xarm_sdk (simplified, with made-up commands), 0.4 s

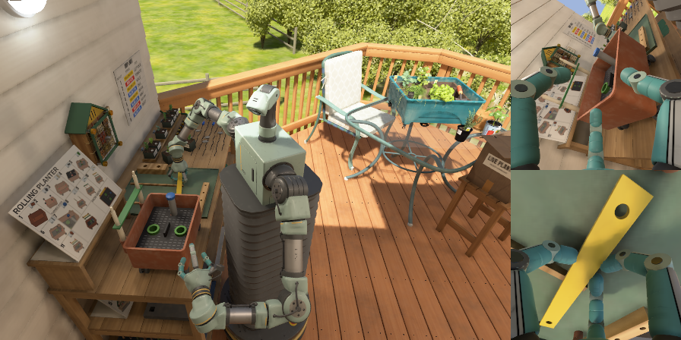R 280 -600 819, 0 0 -100, -95 31 0, 25, tips 0 -31 132, 10 8 131, -16 10 130. L 390 154 1077, -11 -99 0, -86 10 -50, 67, tips 0 42 146, 36 -21 147, -36 -21 146. Base. Camera 478 867 1999, -34 -72 -61, -91 42 1
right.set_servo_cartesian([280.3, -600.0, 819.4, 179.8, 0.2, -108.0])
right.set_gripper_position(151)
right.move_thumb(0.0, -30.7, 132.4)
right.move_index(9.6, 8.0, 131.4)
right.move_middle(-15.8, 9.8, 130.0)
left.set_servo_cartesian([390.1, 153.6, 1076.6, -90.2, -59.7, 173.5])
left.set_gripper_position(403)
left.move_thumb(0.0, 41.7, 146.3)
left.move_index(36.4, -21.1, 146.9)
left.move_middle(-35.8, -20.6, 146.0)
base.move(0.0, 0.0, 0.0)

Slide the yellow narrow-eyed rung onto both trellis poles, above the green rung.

right.set_servo_cartesian([280.5, -600.0, 826.7, 179.8, 0.2, -108.0])
right.set_gripper_position(64)
right.move_thumb(0.0, -24.7, 129.5)
right.move_index(8.7, -1.1, 128.4)
right.move_middle(-15.4, 8.6, 128.7)
left.set_servo_cartesian([390.4, 153.5, 1076.5, -89.9, -59.7, 173.3])
left.set_gripper_position(404)
left.move_index(36.3, -21.0, 147.0)
left.move_middle(-36.2, -20.7, 146.1)
base.move(0.1, 0.2, 0.0)
